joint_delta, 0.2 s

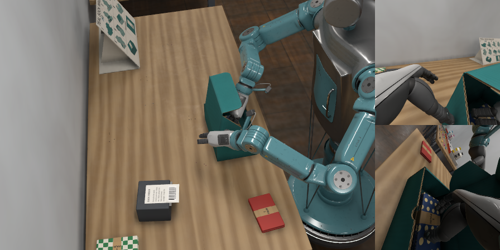R joints 67 22 -71 111 34 -73 15, 501 5 846, 27 -14 -95, 51 86 2, 57, tips 15 10 125, 20 81 125, 4 83 125. L joints 51 39 -30 101 69 -61 43, 585 139 937, -6 -70 -71, -100 9 -1, 92, tips 13 5 125, 21 -101 126, 4 -101 125. Torso joints 233. Base. Camera 781 1240 2119, -6 -70 -71, -99 16 -7

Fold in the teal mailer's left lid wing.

R497499496492504499497501t501500500i502503501m500500500 L507479470531454500559504t504504499i500500500m500500500 T499 B500500500
